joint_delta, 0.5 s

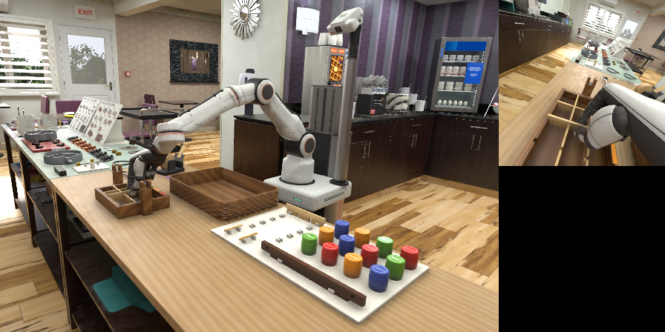R joints 4 42 73 -69 73 104, 788 -202 828, 30 -10 -95, -17 -98 5, 0, tips 21 56 176, 23 76 178, 9 64 89, -14 61 79, -31 59 72. Torso joints 374. Base. Camera 1314 938 1248, -68 -69 -25, -72 70 3

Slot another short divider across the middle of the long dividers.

R500505504499492510501t501514495i502487495m500499500r499500500l501499501 B500500500
